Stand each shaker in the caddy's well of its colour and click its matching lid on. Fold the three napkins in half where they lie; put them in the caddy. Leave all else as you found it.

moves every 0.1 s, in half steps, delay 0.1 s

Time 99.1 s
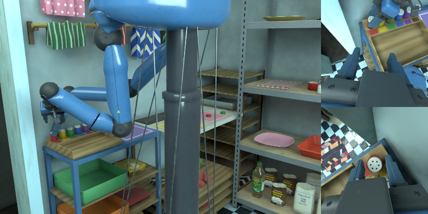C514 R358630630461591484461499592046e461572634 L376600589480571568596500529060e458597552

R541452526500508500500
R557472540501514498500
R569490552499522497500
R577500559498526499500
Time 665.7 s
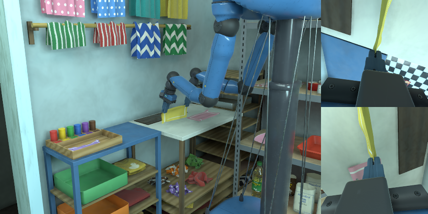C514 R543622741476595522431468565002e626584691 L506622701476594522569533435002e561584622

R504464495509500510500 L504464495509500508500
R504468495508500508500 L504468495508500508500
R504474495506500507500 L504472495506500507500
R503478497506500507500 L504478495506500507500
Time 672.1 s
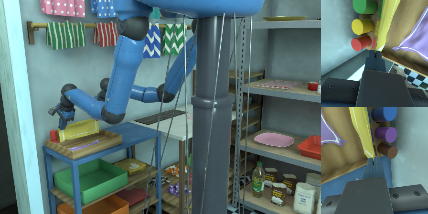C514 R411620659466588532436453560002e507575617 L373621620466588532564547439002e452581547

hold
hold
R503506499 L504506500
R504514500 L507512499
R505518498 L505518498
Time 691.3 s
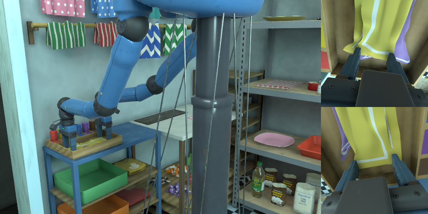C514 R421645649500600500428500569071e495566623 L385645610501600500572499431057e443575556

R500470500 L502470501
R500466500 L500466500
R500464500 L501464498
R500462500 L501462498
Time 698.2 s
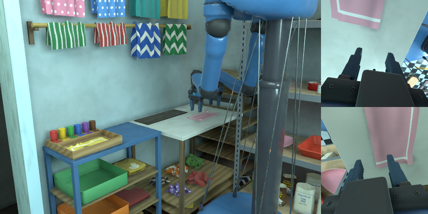C514 R598630772500600500428500569052e635586702 L560630732500600500572500431052e564579651

B499475500
B499480500
B499486500
B500491500
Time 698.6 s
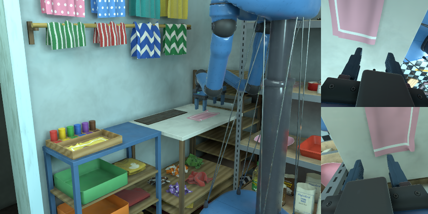C514 R605630779500600500428500569052e643586710 L568630740500600500572500431052e573579659

B500495500
hold
hold
hold
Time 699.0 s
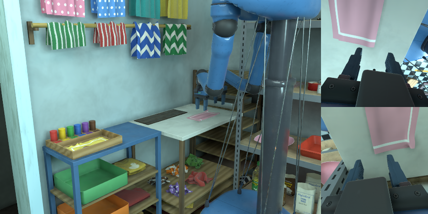C514 R606630780500600500428500569052e645586712 L569630741500600500572500431052e575579661

hold
R499512502 L499510502
R498524506501498503494 L498524504501498503494
R494534508 L496534505
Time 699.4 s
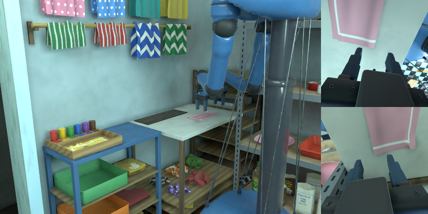C514 R606631780500600500428500569052e645586712 L569631741500600500572500431052e575579661

R492542508502500501489 L493542506502500501489
R493546506 L492546508
R496544505 L493544506
R497538503 L497536503
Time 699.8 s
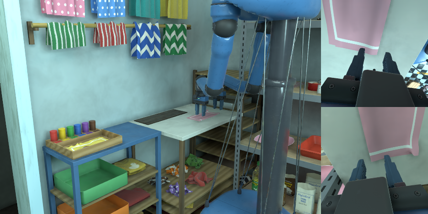C514 R605641782499600501427499569041e645586712 L567641742499600501572501431041e574578662

R499530502 L500530500
R500522500 L500522500
R500516500 L500516500
R501512498 L500512500
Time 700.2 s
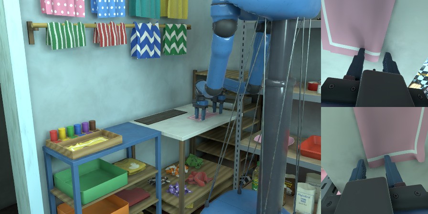C514 R604647782499600501427499569041e645586712 L567647743499600501572501431041e574578663

R500508500 L500508500
R500506500 L500506500
R500504500500500500496 L500504500500500500496
hold
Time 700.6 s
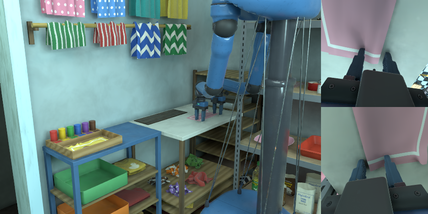C514 R604649782499600501427498569041e645586712 L567649743499600501573502431041e574578663

R497504501498500499500 L497504501
R497504501498500499490 L497504501498500499490
R499504502498500499493 L500504500498500499496
R501504498498500499497 L501504498498500499497
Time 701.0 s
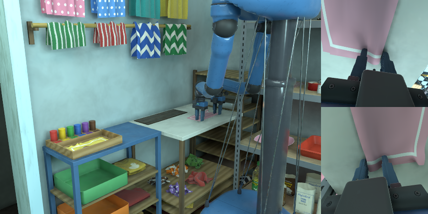C514 R604649783499600501427498569031e645586713 L567649743499600501573502431031e574577664

R503504497
R503504497500500500492 L503504497498500499494
R503504497 L503504497
R504504495499500497496 L504504495500500500494
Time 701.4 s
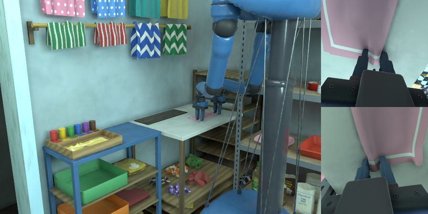C514 R604649782498600501427498569025e645586713 L567649743499600501573501431026e574577664

R505504493 L505504493
R507504494498500499500
R507504494 L504504495
hold
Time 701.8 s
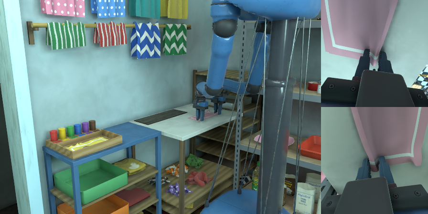C514 R605649782499600501427498569021e645586712 L567649743499600502573502431022e574578663

L502504496
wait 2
R503504497499500497495 L502504496498500499495
R503502497499500497490 L502504496498500499491
R501502498498500499500
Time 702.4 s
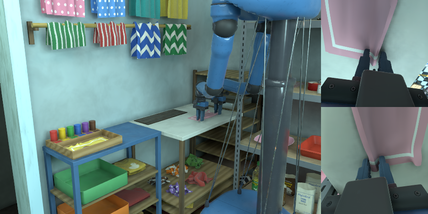C514 R605649782499600501427498569021e645586712 L567649742499600501573502431022e574578663

R501504498
hold
R503502499498500499497 L502504496498500499497
L502504496498500499496
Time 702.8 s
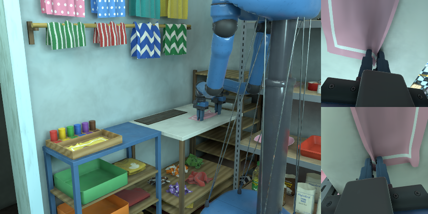C514 R605649782499600501427499569008e645586712 L568649742499600501573502431011e574578663

L501502498
hold
hold
R501502498501500498497 L501504498498500499497
hold
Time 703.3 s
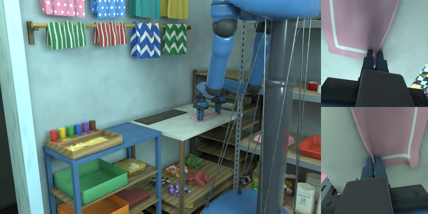C514 R605649782499600500427499569008e645586712 L568649742499600501573501431009e574578663

R500502500500500500500 L499502497
R499502502 L498502499500500500500
L497502501500500500495
hold
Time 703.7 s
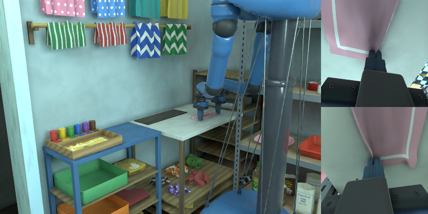C514 R605649782499600501427499569002e645586712 L568649742499600501573501431002e574578663

hold
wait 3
R499498502 L498498499
R499494502 L498494499
R499488502 L500488500
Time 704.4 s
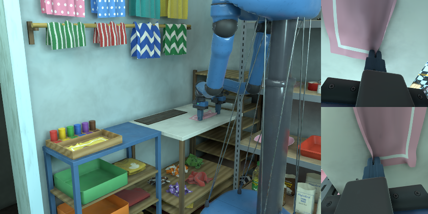C514 R605649782499600501427499569002e645586712 L567649742499600501573501431002e574578663

R499482502502500501500 L500484500502500501500
R499478502 L498480499
R499476502501500503500 L497476501501500503500
R497472503503500503500 L497472503503500503500
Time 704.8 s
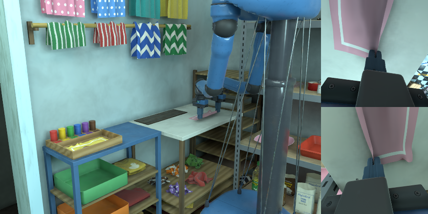C514 R605645782499600501427498569002e645586712 L567645742499600502573502431002e574578662

R496468505503500503500 L496468505503500503500
R495462507503500503500 L494462504503500503500
R493458506505500504500 L493458506505500504500
R493456506507500505500 L493456506504500506500
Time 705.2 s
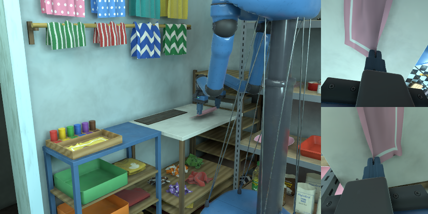C514 R604637783496600504427494569002e645586712 L566637744496600504573506431002e574578661

R493452506506500507500 L493452506506500507500
R492450508506500507500 L492450508506500507500
R491450507506500507500 L492450508506500507500
R487450505506500507500 L486448507508500508500
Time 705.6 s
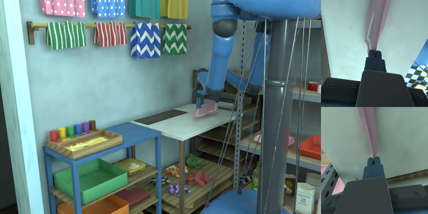C514 R602626785491599509428487568002e645586712 L564626745491599508572512432002e575579661

R481452503508500508500 L480450502508500508500
R472454494508500508500 L472454494508500508500
R464456487508500508500 L464458487507500509500
R456462481508500508500 L456464481507500509500
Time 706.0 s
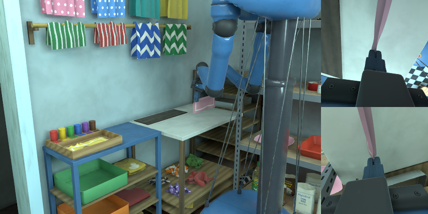C514 R597615785485598514429479567002e645586712 L559615745485598515571521433002e574579660

R449468476509500510500 L449470476509500510500
R445474472509500510500 L445474472509500510500
R441478466509500510500 L441478466509500510500
R440484463509500510500 L440484463509500510500
